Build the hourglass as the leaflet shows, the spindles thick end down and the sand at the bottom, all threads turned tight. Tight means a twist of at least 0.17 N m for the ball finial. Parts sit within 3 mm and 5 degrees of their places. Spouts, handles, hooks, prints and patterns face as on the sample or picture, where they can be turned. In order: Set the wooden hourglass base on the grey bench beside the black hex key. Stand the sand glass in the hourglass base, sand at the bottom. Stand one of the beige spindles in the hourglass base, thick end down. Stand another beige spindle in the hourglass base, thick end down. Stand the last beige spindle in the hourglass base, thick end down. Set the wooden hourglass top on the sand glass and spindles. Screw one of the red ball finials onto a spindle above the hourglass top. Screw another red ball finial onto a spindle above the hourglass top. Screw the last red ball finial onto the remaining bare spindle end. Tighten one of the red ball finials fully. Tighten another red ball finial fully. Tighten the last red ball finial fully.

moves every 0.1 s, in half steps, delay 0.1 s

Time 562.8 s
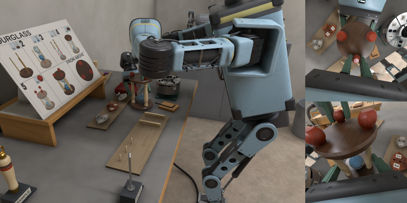C528 R487625505534548419408500461088e529584595 L494601495500600500595500531023e502553419

L500500500500502500500
hold
hold
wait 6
L500500500500476500512
L500500500500448500500e500492500
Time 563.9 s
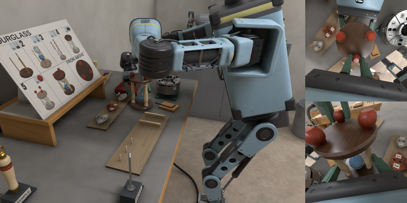C528 R487625505534548419408500461088e529584595 L494601495500600500596500529023e502553419

L500500500500420500500
L500500500500402500500
L500500500501392498500
L500500500501392498500e501494498
L500500500500392500500
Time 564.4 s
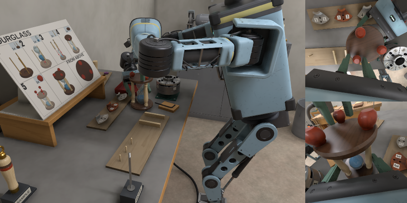C528 R487625505534548419408500461088e529584595 L494601495500600500548500588035e502553419

L500498500500390500500
L500500500501390498500
L500500500501390498500e501494498
L500500500500390500500
L500498500500392500500
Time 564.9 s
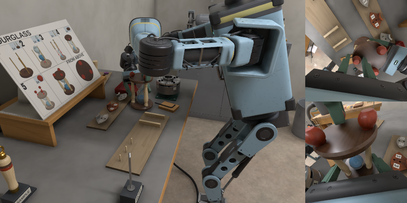C528 R487625505534548419408500461088e530584595 L494601495500600500449500586035e502551419

L502502501500392500500
L500500500500392500500e500494500
L500500500501392498500
L500500500501390498500
L500500500500390500500e501492498
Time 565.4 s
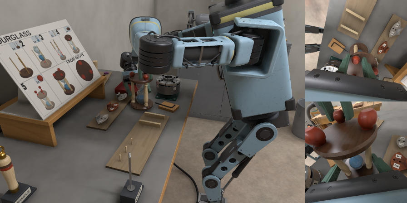C528 R487625505534548419408500461088e530584595 L494601495500600500400500500035e502550419

L500500500500390500500
L502498501500392500500
L502500501500392500500
L500500500500392500500e501492496
L500500500501394498500
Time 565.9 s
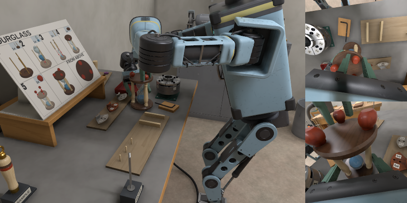C528 R487625505534548419408500461088e530584595 L494601495500600500449500414035e503549419

L500500500500412500500
L500500500500440500475
L500500500500488500500
L500500500500534500500
L500500500500572500500
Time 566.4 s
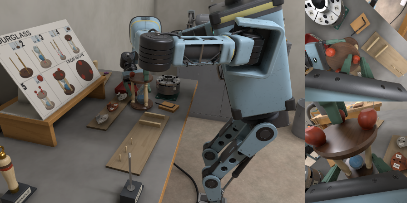C528 R487625505534548419408500461088e530584595 L494601495500600500510500400024e503549419

L500500500499598502500e500502497
L501500498499608502500
L501500498500608500500
L501500498500608500500e501500498
L500500500500610500500
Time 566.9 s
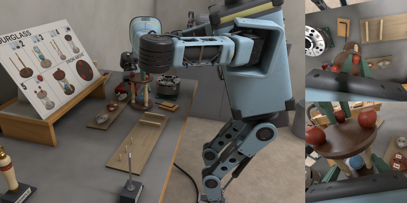C528 R487625505534548419408500461088e529584595 L494601495500600500430500429024e502550419

L500500500499610502500
L500500500499608502500
L500500497499610502500
L500500497500610500500e500498500
L501500498499610502500
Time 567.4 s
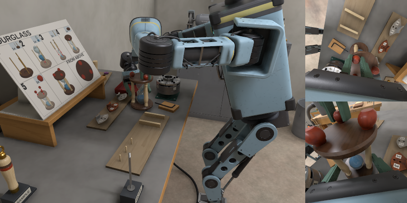C528 R487625505534548419408500461088e530584595 L494601495500600500403500524024e502551419

L500500500499604502500
L500500500500586500500
L498500499500560500500
L501500498499532502500
hold
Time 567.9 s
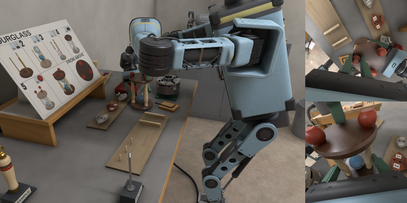C528 R487625505534548419408500461088e529584595 L494601495500600501454500589024e502552419

hold
L500500500
hold
hold
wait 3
L501500498500520500500
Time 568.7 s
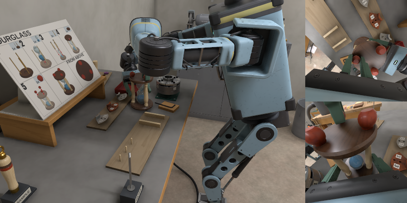C528 R487625505534548419408500461088e529584595 L494601495499600500458500591023e502552419

L501500498500546500500
L500500500498574499500e500496500
L500500500498598499500
L500498500499608502500
L501498498499604502500
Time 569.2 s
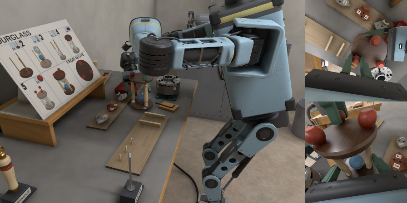C528 R487625505534548419408500461088e530584595 L494601495500600500509500600023e502552419

L501500498500584500500
L500500500500560500500
L498500499500532500500
hold
hold
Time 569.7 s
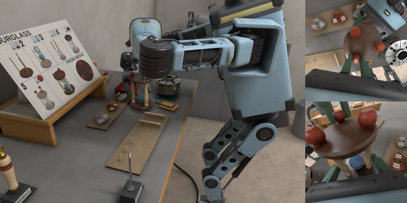C528 R487625505534548419408500461088e530584595 L494601495500600500569500572024e502553419

L500500500
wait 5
L500500500500484500512
L500500500500460500500e500492500
L498500499500430500500
L500500500500404500500
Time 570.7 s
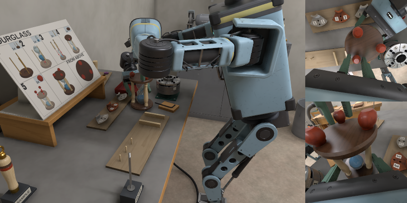C528 R487625505534548419408500461088e529584595 L494601495500600500558500581035e502553419

L500500500500394500500
L500500500501390498500e501492498
L500500500501390498500
L500498500500390500500
L502500501500392500500
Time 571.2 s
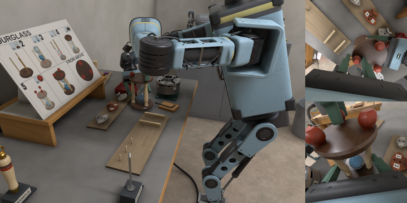C528 R487625505534548419408500461088e530584595 L494601495500600500465500594035e502551419

L500500500501392498500
L500500500501390498500e501492498
L500500500500394500500
L500500500500420500500
L500500500500452500475
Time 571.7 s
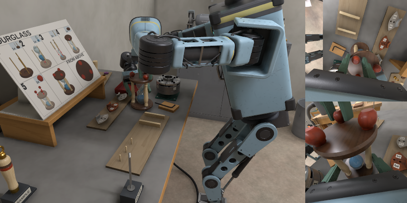C528 R487625505534548419408500461088e530584595 L494601495500600500402500519035e502550419

L500500500500494500500
L502500501500534500500
L500500500500572500500
L500500500500598500500e500500500
L501500498500608500500
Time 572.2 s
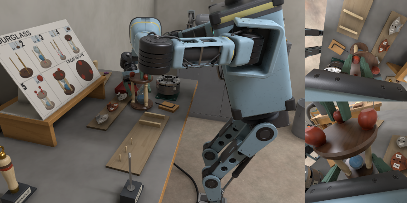C528 R487625505534548419408500461088e530584595 L494601495500600500403500526024e502551419

L501500498500606500500
L502500501500584500500
L500500500499560502500
L500500500499532502500
hold
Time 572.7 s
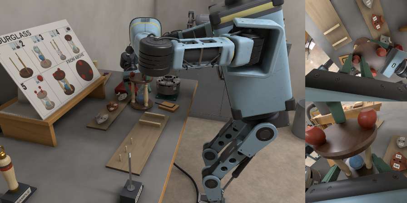C528 R487625505534548419408500461088e530584595 L494601495500600500454500589024e502552419

hold
hold
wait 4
L501500498500536500500e501496498
L501500498500564500500
L501500498500546500500
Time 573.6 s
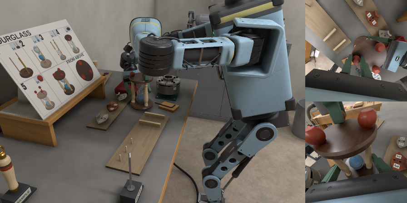C528 R487625505534548419408500461088e530584595 L494601495499600500475500597024e502552419

hold
L500500500498504499500
hold
hold
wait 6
L500500497500524500500
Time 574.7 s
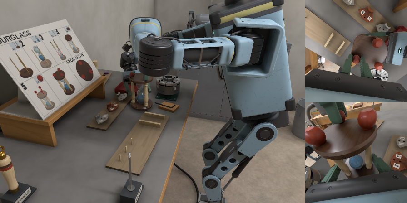C528 R487625505534548419408500461088e530584595 L494601495500600500488500599024e502552419

L500500497500544500500
L500500500500532500500
hold
hold
hold
